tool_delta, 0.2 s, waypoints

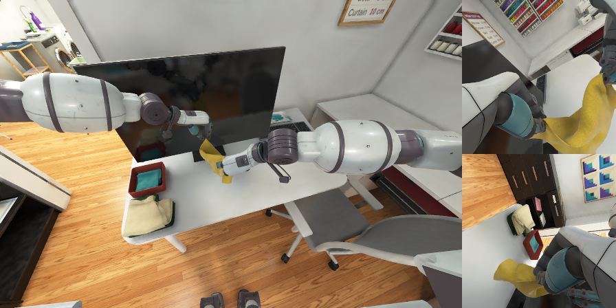R -2 497 386, -19 77 61, -94 3 -33, 0, tips 17 57 150, 26 66 153, 6 70 154. L -114 465 528, 16 97 20, -85 23 -47, 0, tips 21 -49 154, 29 -63 155, 9 -62 155. Base. Head -5 48. Camera 1073, 0 74 67, 100 0 0

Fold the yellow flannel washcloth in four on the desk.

R510511507501495502500t509525488i503481491m501490495 L499504492494493508500t505463482i499526488m499513493 B500500500
